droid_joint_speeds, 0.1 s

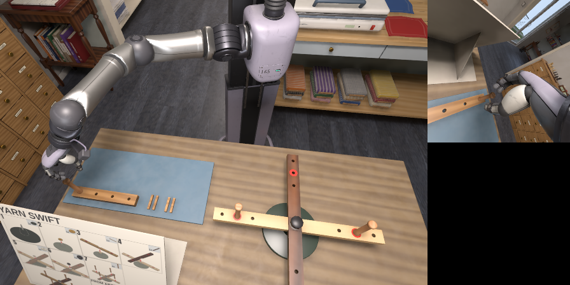R joints 147 79 33 62 -110 -70 53, 429 -654 196, -1 1 -100, 33 -94 -1, 34, tips 13 16 105, 20 62 106, 6 62 106, -9 34 56. Torso joints 775. Base. Camera 771 -258 756, -56 3 -83, 11 99 -5

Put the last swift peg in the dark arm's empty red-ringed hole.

[-1.58, -0.57, 0.04, -1.72, 1.25, 1.07, -0.28, 0.59, 0.000, 0.000, 0.000, 0.000, 0.000, 0.000, 0.000, 0.000, 0.000, 0.000, 0.000, 0.000, 0.000, 0.000, 0.000, 0.00]
